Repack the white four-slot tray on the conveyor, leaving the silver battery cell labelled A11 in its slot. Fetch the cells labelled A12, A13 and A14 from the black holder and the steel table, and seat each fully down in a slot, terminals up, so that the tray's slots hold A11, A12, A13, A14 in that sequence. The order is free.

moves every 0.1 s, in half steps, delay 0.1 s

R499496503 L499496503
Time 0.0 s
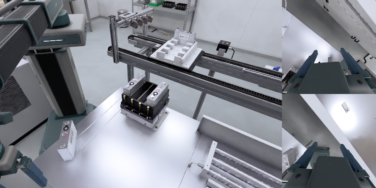C542 R346607265500600500402500479080e341544289 L429607282500600500402500479080e424544308

R500496507497500499500 L505496509497496499500
R497496515490500499500 L514496517497490499500
R494494526482500497500 L525496532495480499500
R493490536475500493500 L537494544492472498500
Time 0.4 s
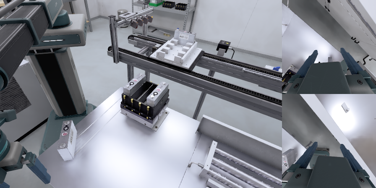C542 R346607267501600493402500479080e340544296 L432607286501600498404500471080e426544312

R492486542471500494500 L544494553491468496500
R491482544468500493500 L548494556491466496500
R491478544468500493500 L549494557490464494500
R489474545468500493500 L550494559490464494500
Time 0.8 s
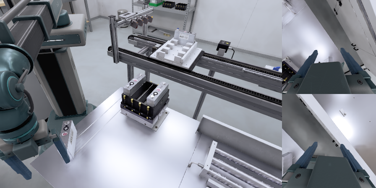C542 R344604276506595471402500479080e335544319 L442607297505600492414500448080e432544327

R492470546468500493500 L547494558492464493500
R492466546468500493500 L549492557492464493500
R491462544468500493500 L551492556491464492500
R489458545467498494500 L550492559492464491500
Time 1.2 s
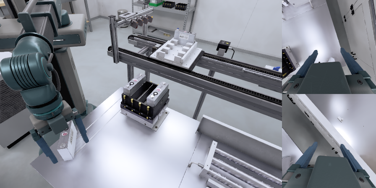C542 R342598286511585449402500479080e330544342 L453606309513598487431499427080e437544342

R490458543469498495500 L551492561494464490500
R492462539474500494500 L550492559494466490500
R494468529481500495500 L550492559494466490500
R494476522486500496500 L551490561495464491500
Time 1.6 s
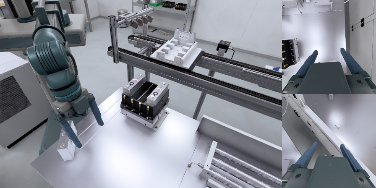C542 R340590294515574434402500478080e326544359 L464605322523597488453500412080e440544353

R496484514492500498500 L549490562497464490500
R500490507495500499500 L549490562496464489500
L549490562498464488500
L550488563498464489500
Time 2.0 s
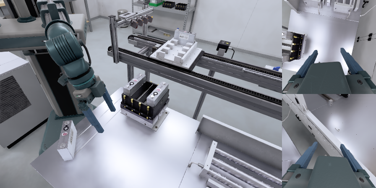C542 R340589295516571431402500478080e325544363 L475603335533594492478500402080e443544363

L549488562498464489500
L550486563500464488500
L549486562500464488500
L548486564500464488500
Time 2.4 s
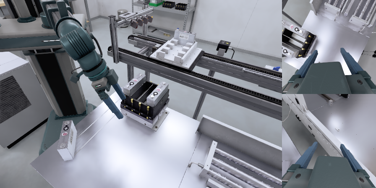C542 R340588295516571431402500478080e325544363 L486601348541591502505500400080e447544369

L548486564503464489500
L548486564503464489500
L547486563503464489500
L547484565503464489500
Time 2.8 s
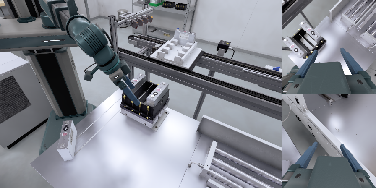C542 R340589295516571431402500478080e325544363 L497599361546587515531500405080e454544373

L547484565506464490500
L547484565506464490500
L546482564506464490500
L544482565506466490500
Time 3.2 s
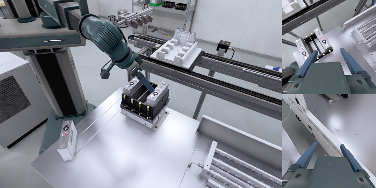C542 R340588295516571431402500478080e325544363 L507596375546583531556500417080e462544376

L544482565508466491500
L544482565509464492500
L539482560508466493500
L534484552506470494500
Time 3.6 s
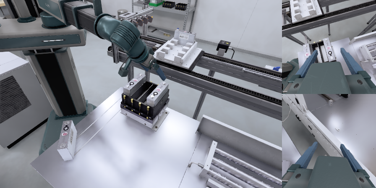C542 R340589295516571431402500478080e325544363 L517593388541578547575500434080e473544378

L526486541506478494500
L520488530504484495500
L509492520503490498500
L503494510
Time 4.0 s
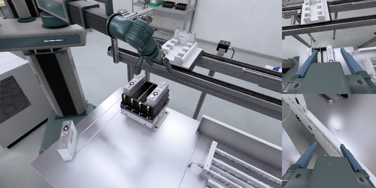C542 R340588295516571431402500478080e325544363 L521592395536576554583500444080e480544379

hold
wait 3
R497498502
L498496504
R498498504
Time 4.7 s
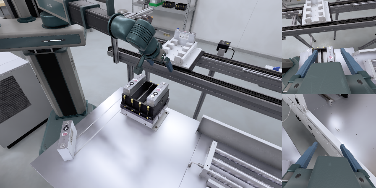C542 R340589295516571431402500478080e325544363 L521592395536575555583500444080e480544379

hold
L498498501
hold
R498500501 L498500501
R498510501e500514500 L498510501e500514500
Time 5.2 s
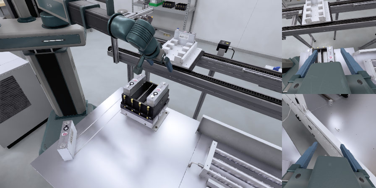C542 R340589296516571431402500478080e325544363 L521592395536575555583500444080e480544379

R498526501e500528500 L498524501e500528500
R498538501e502538499 L499538503e501538502
R498550501e502544496 L499548503e502544503
R499554503e503546494 L498554501e503546505
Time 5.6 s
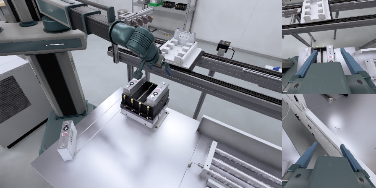C542 R340597296515571431402500478080e325552363 L521600395536576554583500444080e480552380

R499552503e501544495 L498552501e502544503
R499552503e501544497 L498552501e502544503
R498548501e501544497 L498548501e501544502
R498548501e502544499 L498548501e500544500
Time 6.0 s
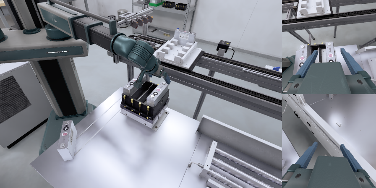C542 R340607296515572432402500478080e325562362 L521610395536577554583500444080e480562380

R498548501e502544499 L498548501e501544502
R498550501e501544497 L499550503e501544502
R499550503e502544499 L499550503e501544502
R498550504e500544500 L498548501e500544500
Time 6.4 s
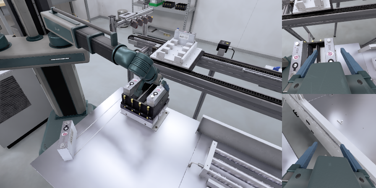C542 R340617296515572432402500478080e325572362 L521620395535577553583500444080e481572380

R498544501e499544503 L498544501e499544498
R498534501e499542505 L498534501e497542495
R499518503e500526504 L498518501e498526497
hold
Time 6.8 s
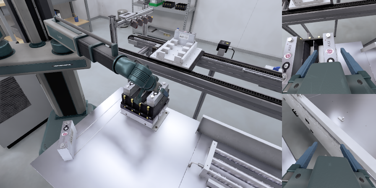C542 R340625296516571431402500478080e325580363 L521628395536575555583500444080e480580379

hold
R498496501
hold
hold
L500498500500498500460
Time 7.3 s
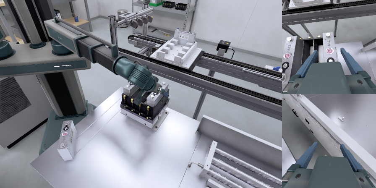C542 R340624296516571431402500478080e325580363 L521628395536575555583500444080e480580379

L501498497500494500460
L501498497500496500460
L500498500499498498460
L498496501499500498460
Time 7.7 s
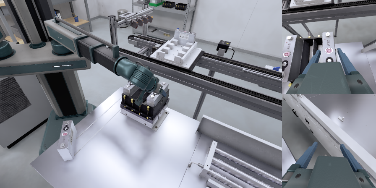C542 R340625296516571431402500478080e325580363 L521628395535576555585500447044e481580378

L498496501500500500460
L497496502500500500490
L497496502500500500490
L497496502500500500490
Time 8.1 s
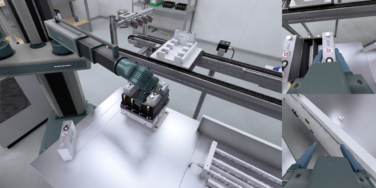C542 R340625296516571431402500478080e325580363 L521628395535575555584500446040e481580378

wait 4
R498494501 L497494502
R498484501e502486499 L497484502e500486500
R497468502e502472499 L499468503e500472500
R498454504e501460502 L499450503e500460496
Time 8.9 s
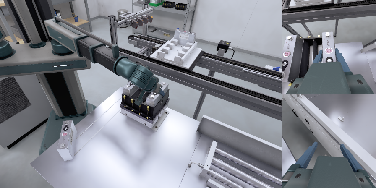C542 R340623295515571431402500478080e325577363 L521626395535576555584500446040e481577379

R498444504e500454504 L496434500e494454490
R498438501e500454507 L495428499e492454486
R497444502e499456503 L496436500e496456493
R497446502e500456500 L498442501e501456497
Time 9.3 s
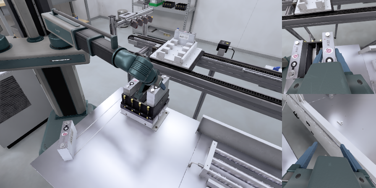C542 R340612296516569430402500478080e325567364 L521615394536574557584500446040e480567377

R497446502e500456500 L498442501e501456497
R498446501e500456500 L497440499e497456495
R498446501e500456500 L496440500e498456497
R497448502e500456500 L497442502e498456497
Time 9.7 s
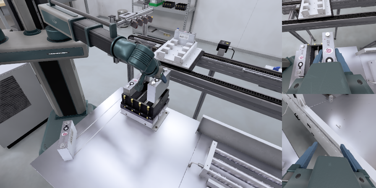C542 R340602296516569430402500478080e325557364 L522605394536574557584500446040e480557377

R497452502e501456497 L497446502e500456500
R497462502e503458494 L497456502497500502500e501458502
R497478502e501476495 L496472500e502476503
hold
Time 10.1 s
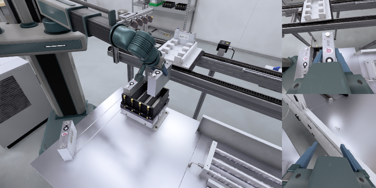C542 R340594296515571431402500478080e325549363 L521597395535575555584500446040e481549378

hold
R498498501
hold
L497492502
L502492512500504500500
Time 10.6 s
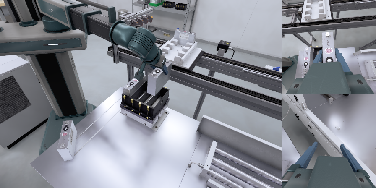C542 R340594296515571431402500478080e325549363 L521597395535575555584500446040e481549378

L510492529500512500500
L518492552500520500500
L525492571500528500500
L530492584500532500500
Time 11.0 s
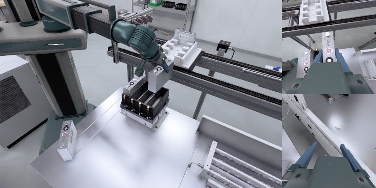C542 R340594296516571431402500478080e325549363 L525597402541575551578500437040e480549390

L531492591500536500500
L534492591500536500500
L533492594502536499500
L535492593500538500500
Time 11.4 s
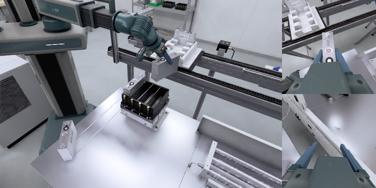C542 R340594296516571431402500478080e325549363 L533597421553575538559500419040e478549414

L532492592500538500500
L532492592502536499500
L532492592502536499500
L534492591500536500500
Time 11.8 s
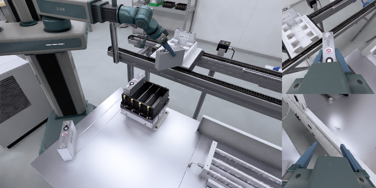C542 R340594296516571431402500478080e325549363 L541597441562575522534500406040e478549439

L531492591500536500500
L531492591502536499500
L532492592503536501500
L532492592503536501500
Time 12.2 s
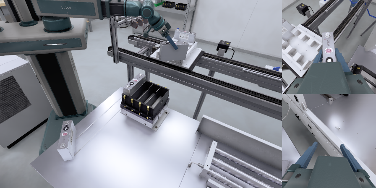C542 R340593296516571431402500478080e325549363 L549597461565576504506499400040e483549463

L530492593502536499500
L529492592502536499500
L529492592502536499500
L529494592502536499500
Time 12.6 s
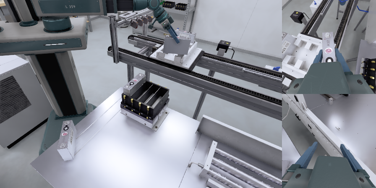C542 R340593296516571431402500478080e325549363 L556597480564575485479499402040e492549488

L528494592502534499500
L528492592502532499500
L529492594502528499500
L528494590502518499500
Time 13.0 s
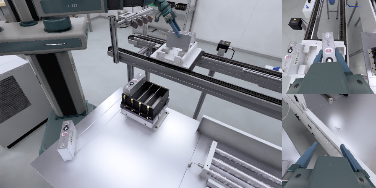C542 R340593296516571431402500478080e325549363 L563597500558575470454499411040e504549513

L525494580
L518492563
L513492548
L507492528
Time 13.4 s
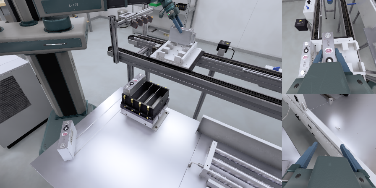C542 R340593296515571431402500478080e325549363 L569597516557575467450500414040e510549527

hold
L496492500
hold
L496492500500502500500
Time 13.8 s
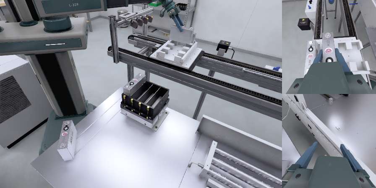C542 R340593296515571431402500478080e325549363 L570597519557575467450500413040e511549528

L501492502
L508492502500504500500
L507494500500504500500
hold
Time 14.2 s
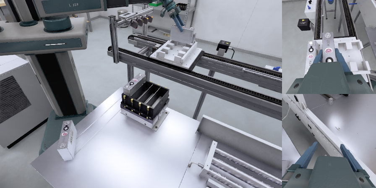C542 R340593296515571431402500478080e325549363 L571597519556575466448500415040e513549529

L496492500
hold
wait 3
R497502499 L497494502
hold
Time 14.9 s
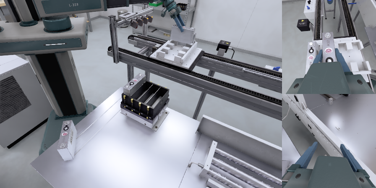C542 R340593296515571431402500478080e325549363 L572597519556576466448500415040e513549529

R497504499 L496496500
R496504500
R496504500 L497496499
R497504499 L497498499
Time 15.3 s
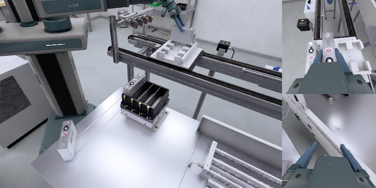C542 R340594296515571431402500478080e325550363 L572597519556575466448500415040e513550529

R497506499 L496500500
R497508499 L496500500
R497508499 L496500500
R497508499 L496500500
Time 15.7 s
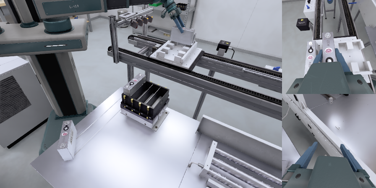C542 R340596296515571431402500478080e325551363 L572599519556575466448500415040e513551529

R497508499 L496500500
R497508499 L497500502
R496508500e501510502 L497502502e500510504
R497510502e501512502 L496502500e504512502
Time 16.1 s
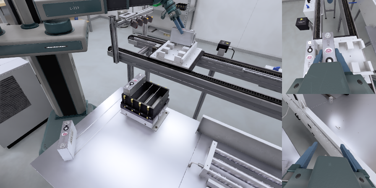C542 R340597296515571431402500478080e325553363 L572601519556575466448500415040e513553529

R498510501e501512502 L496502500e503512501
R497510499e503512501 L496502500e499512503
R497510499e502512499 L496502500e505512501
R497510499e501512502 L496502500e499512503
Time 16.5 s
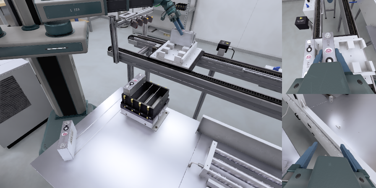C542 R340599296515571431402500478080e325555363 L572603519556575466448500415040e513555529

R497510499e503512501 L496504500e500512504
R497512499e501512502 L496504500e505512501
R497512499e501512502 L496504500e505512501
R497510499e501512502 L497502499e505512501
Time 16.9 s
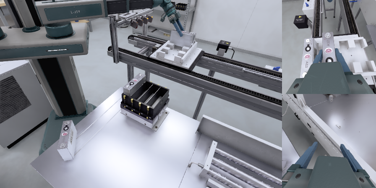C542 R340602296515571431402500478080e325558363 L572605519556575466448500415040e513558529

R497510499e501512502 L497502499e500512504
R496510500e501512502 L497502502e504512502
R496510500e501512502 L497504502e500512504
R497510499e501512502 L496502500e504512502
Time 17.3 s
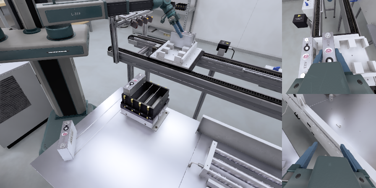C542 R340604296515571431402500478080e325560363 L572607519556575466448500415040e513560529

R497510499e503512501 L496502500e503512501
R497510499e503510501 L496502500e503510501
R497508499e501510502 L496502500e504510502
R497508499e501510502 L496500500e504510502
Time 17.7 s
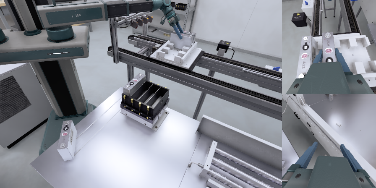C542 R340606296515571431402500478080e325562363 L572610519556576466448500415040e513562529

R497508499e501510502 L496500500e500510504
R498510501e501510502 L496500500e504510502
R498510501e501510502 L496500500e504510502
R497498499 L496490500500500500500
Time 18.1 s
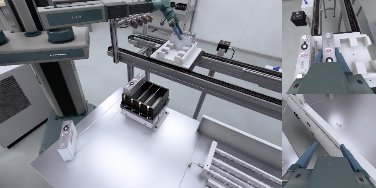C542 R340608296516571431402500478080e325563363 L572611519556575465448500415040e513563529

hold
hold
hold
hold
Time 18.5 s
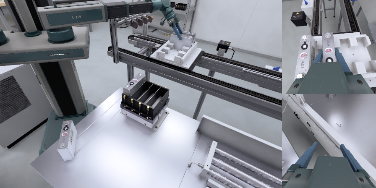C542 R340607296515571431402500478080e325563363 L572611519556575465448500415040e513563529

L498498501500500500520
hold
L497496499
hold
hold
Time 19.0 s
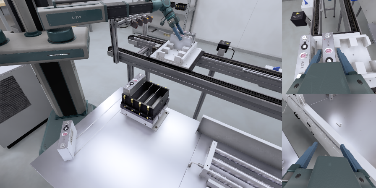C542 R340608296516570431402500478080e325563363 L572611519556575465448500415060e513563529

hold
hold
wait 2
L506476494493500488500
L516456488487500477500
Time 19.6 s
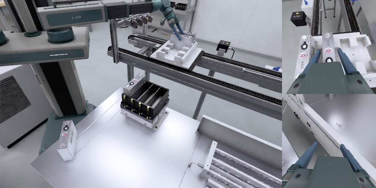C542 R340608296516571431402500478080e325563363 L572609518558573464448500415060e513563529

L518444483484500472500
L514442476484498472500
L490460455490488483500
L467482434496476493500
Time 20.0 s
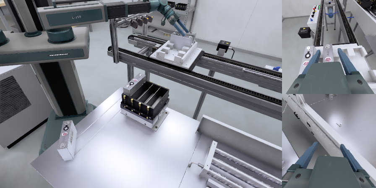C542 R340608296516570431402500478080e325563363 L575600512571558460451500413060e507563526

L458492423499468498500
L458496423500464500500
L458498423500462500500
L457498421500462500500
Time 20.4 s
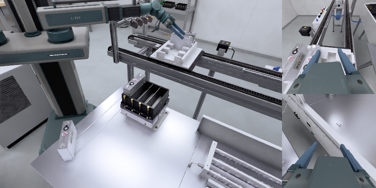C542 R340608296516571431402500478080e325563363 L566600496579557479475500403060e492563501

L454500416501464502500
L450502413499464503500
L448504412500464504500
L445508412499464505516
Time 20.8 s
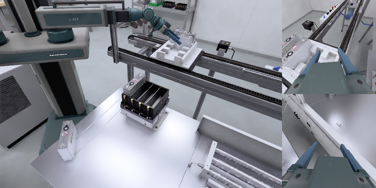C542 R340608296515571431402500478080e325563363 L556601477581559501501500400060e479563474

L441510414498466508500
L439510417498466508500
L435510419498466508500
L433512419498466508500
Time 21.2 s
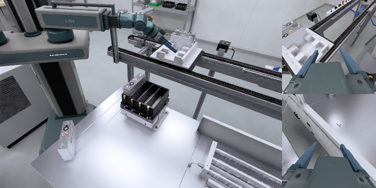C542 R340608296515571431402500478080e325563363 L543603458575563521526500404076e471563450

L430512422496468509500
L427514424495468507500
L423514426493468508500
L421514426493466508500
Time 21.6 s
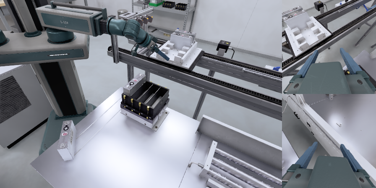C542 R340608296515571431402500478080e325563363 L527606441564568536549500413076e463563430

L419512427495466507500
L418510429495466507500
L416510430495466507500
L416510433494464506500
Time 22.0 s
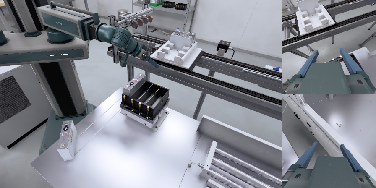C542 R340608296515571431402500478080e325563363 L509608426551571548569500427076e457563412

L424506440496468505500
L434504450498472504500
L449502463498478504500
L464502474499484503500
